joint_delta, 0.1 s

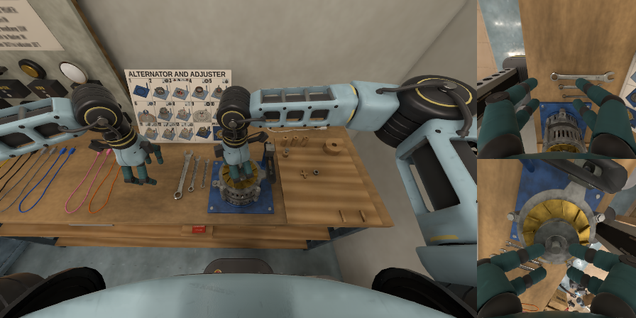R joints 96 18 -97 103 -85 82 63, 394 13 148, 0 2 -100, -93 -38 0, 28, tips 19 -22 109, 19 23 109, -19 22 109, -19 -22 109. L joints 108 73 -108 128 -86 86 54, 379 260 163, 0 0 -100, 100 0 0, 55, tips 19 35 132, 19 -36 131, -19 -35 131, -19 35 131. Torso joints 740. Base. Head 0 54. Camera 126 2 578, 58 0 -81, 0 -100 0

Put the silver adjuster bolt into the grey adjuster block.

R524512526498531530466499t500500500i500500500m500500500r500500500 L500500500500500500500499t500501500i500500500m500500500r500500500 B500500500 E500500
